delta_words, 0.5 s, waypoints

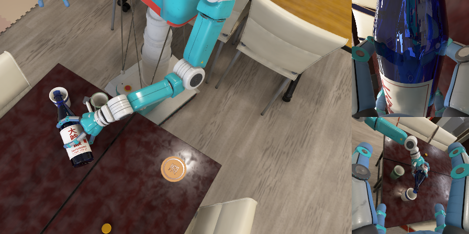R -278 666 707, 50 41 -76, -86 12 -50, 126, tips 0 -73 123, 72 0 123, 0 72 123, -72 0 123. L -257 940 333, -81 50 -32, -1 53 85, 96, tips 0 56 123, 53 0 124, 0 -53 123, -52 0 123. Camera 1737, 11 91 41, 99 -12 0

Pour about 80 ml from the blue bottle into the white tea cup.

R right 1 away 1 tipaway 0 L right 1 up 9 tipnear 2 tipright 1 close 14t500465495i454500487m500546487r544500488
